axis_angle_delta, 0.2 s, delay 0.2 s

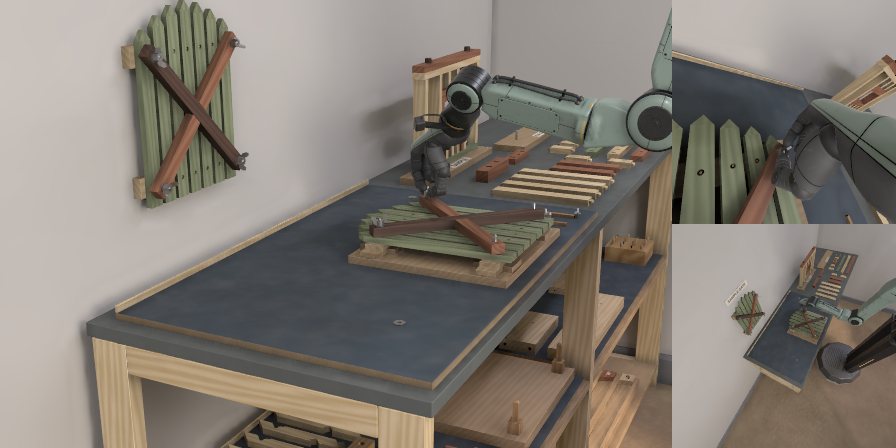R 608 -86 77, 0 0 -100, 73 -68 0, 6, tips 22 38 129, 24 74 131, 8 52 90, -14 49 80. Base. Camera -33 1626 580, 43 -86 -29, -90 -44 -2

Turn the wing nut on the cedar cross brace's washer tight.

position: 0.0 0.0 0.0; rotation: -0.07 -0.02 -1.00 7.8; gripper: 0.3; thumb: 0.2 0.2 -0.1; index: -0.1 -0.1 -0.1; middle: 0.0 0.0 0.0; ring: 0.1 0.0 0.0
base: 0.0 0.0 0.0
